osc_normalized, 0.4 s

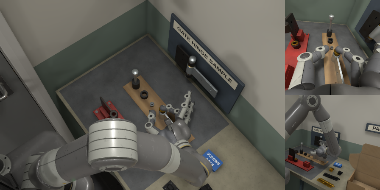R 491 -9 85, 23 89 -39, 97 -20 12, 19, tips 0 -23 176, 30 124 157, 0 19 177, -30 124 158. Camera 157 -364 1227, 26 35 -90, 79 -61 -1

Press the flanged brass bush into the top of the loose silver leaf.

[-0.003, -0.001, -0.014, 0.000, 0.000, 0.000, 0.71, 0.000, 0.000, 0.000, 0.000, 0.000, 0.000, 0.000, 0.008, 0.006, 0.000, 0.000, 0.000]
